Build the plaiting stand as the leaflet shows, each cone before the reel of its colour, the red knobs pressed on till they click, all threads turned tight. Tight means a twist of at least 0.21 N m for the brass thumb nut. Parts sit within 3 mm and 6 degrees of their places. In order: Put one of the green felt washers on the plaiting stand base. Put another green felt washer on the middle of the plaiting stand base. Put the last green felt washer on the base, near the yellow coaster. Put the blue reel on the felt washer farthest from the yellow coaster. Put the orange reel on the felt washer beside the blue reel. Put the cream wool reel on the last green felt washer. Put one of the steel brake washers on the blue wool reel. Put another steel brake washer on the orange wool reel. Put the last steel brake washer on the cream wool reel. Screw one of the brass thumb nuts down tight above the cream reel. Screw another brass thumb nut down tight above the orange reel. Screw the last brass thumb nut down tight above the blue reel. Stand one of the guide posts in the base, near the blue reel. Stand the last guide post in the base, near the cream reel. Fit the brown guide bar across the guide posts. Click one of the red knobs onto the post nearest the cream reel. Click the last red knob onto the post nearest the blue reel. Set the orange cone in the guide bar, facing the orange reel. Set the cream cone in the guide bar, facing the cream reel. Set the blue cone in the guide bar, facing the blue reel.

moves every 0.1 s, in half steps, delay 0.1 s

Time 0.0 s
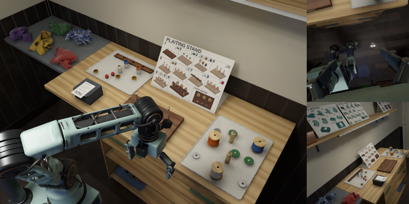C544 R499708382500600500586500448138e420631343

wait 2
R500502500e500494500
Re501486502
Re503480501
Re503476501
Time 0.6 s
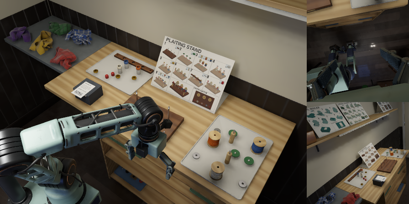C544 R499709382500600500586500448138e420630343

Re503470501
Re505466502
Re505462502
Re506458504
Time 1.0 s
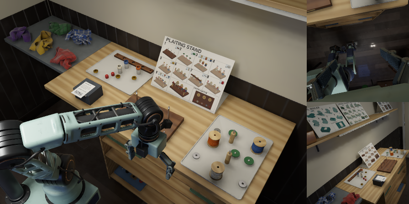C544 R499709382500600500586500448138e421624343

Re507456506
Re508456508
Re509458507
Re509458507
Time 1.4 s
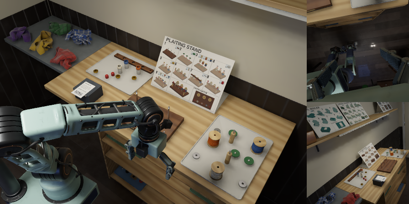C544 R499709382500600500586500448138e423614345

Re510458509
Re510458509
R500498500e510462509
Re509468507
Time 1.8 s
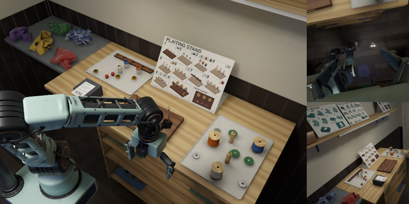C544 R499709382500600500586500448138e425605347

Re509474505
R500498500
Re503488501
hold
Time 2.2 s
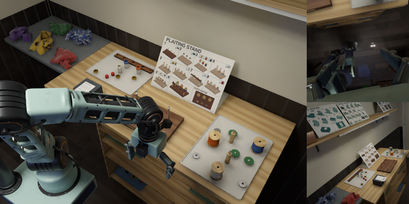C544 R499708382500600500586500448138e428599348

hold
hold
hold
B501499499
B509495497
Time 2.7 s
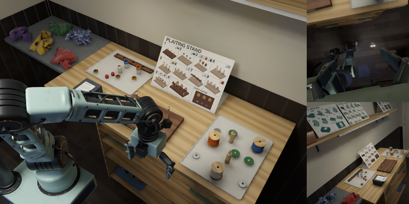C544 R499708382500600500586500448138e428599348

B521489493
B533482489
B543476485
B549472483
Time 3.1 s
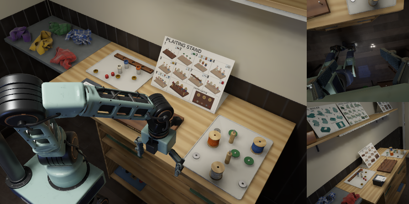C544 R512708387501600500584500446138e440599355

B551470482
B551471482
B546474484
B538478487
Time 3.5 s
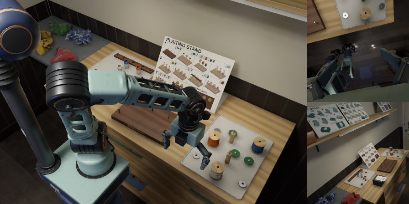C544 R532708393500600500581500442138e456599364

B526485491
B514492495
hold
hold
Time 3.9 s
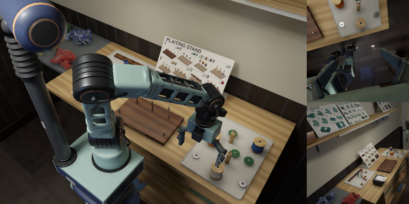C544 R543708396500600500580500440138e469599370

hold
hold
hold
hold
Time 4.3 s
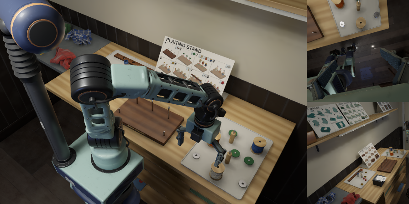C544 R542708395500600500580500440138e468599369

hold
R518508507500500500460
R538518519500500500460
R553524528500500500460e571518483
R563526530500500500460e587540448
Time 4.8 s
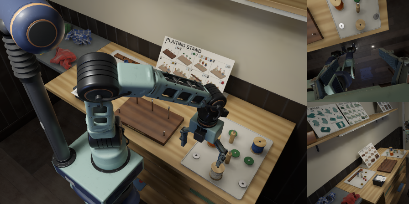C544 R546710397500600500580500440126e474599371

R572532532500500500460e600548454
R590540543499500498460e613552480
R605548553499498498472e622558501
R613552557
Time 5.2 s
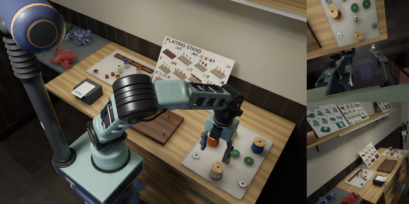C544 R565719406499600500580501440062e503612364

R615552556501500497500
R615550556
R611550553
R609550554
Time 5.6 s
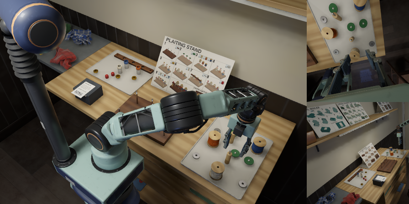C544 R586729417498600500580501440056e522625369

R600550547
R576552535
R554554525
R529542512
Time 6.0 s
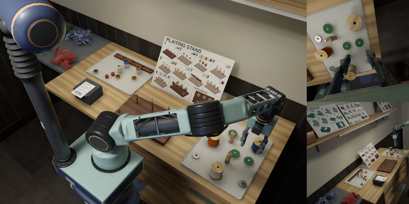C544 R606740427498600500580501440056e539643380

R510530504
R502514499
hold
hold
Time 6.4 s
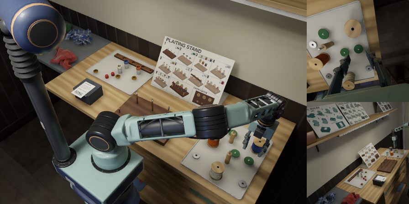C544 R610748429499600500580500440056e542648382

hold
hold
R501514497
R502532495
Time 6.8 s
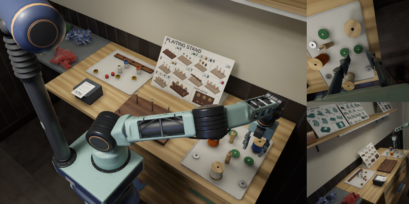C544 R610748429500600500580500440056e542648382

R503552497
R502562499e512526508
R501558502
R498546501
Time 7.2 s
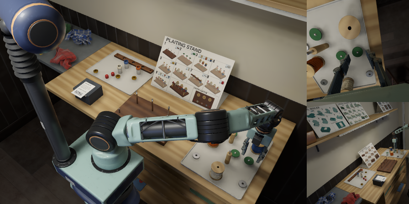C544 R611759428500600500580500440056e544653382

R499532498
R500522500
hold
R500502500
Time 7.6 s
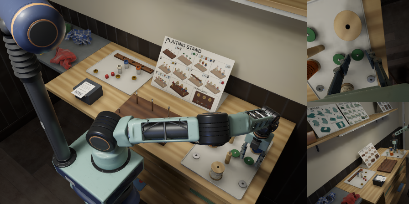C544 R611766428500600500580500440056e546657383

hold
hold
R500500500500500500482
hold
hold
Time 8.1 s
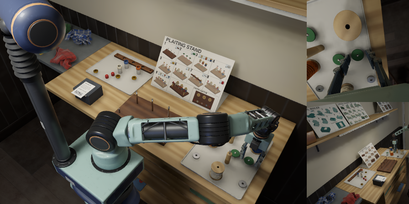C544 R611766428500600500580500440055e546657383

hold
hold
hold
R500496500500500500495
R498478501
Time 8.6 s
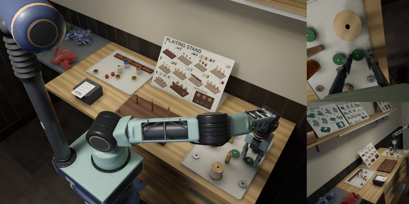C544 R611766428500600500580500440043e546657383

R495458504
R475436517
R448428535
R419440556500498500500
